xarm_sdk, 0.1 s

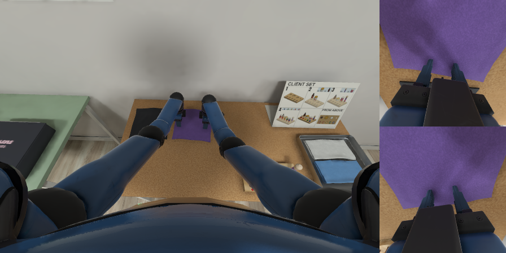R 627 -105 19, 0 0 -100, 100 -9 0, 48. L 644 70 19, 0 0 -100, -100 8 0, 49. Base. Head 0 58. Camera 100 0 827, 53 0 -85, 0 -100 0
right.set_servo_cartesian([626.5, -105.0, 18.7, -180.0, 0.2, 85.0])
right.set_gripper_position(438)
left.set_servo_cartesian([644.0, 70.4, 19.2, -179.9, -0.2, -94.9])
left.set_gripper_position(440)
base.move(0.0, 0.0, 0.0)
head.move(0.0, 57.9)

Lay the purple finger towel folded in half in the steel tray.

right.set_servo_cartesian([626.7, -105.0, 18.6, -180.0, 0.2, 85.0])
left.set_servo_cartesian([644.1, 70.4, 18.5, -179.9, -0.2, -94.9])
base.move(0.0, -0.1, 0.0)
head.move(-0.1, 57.9)
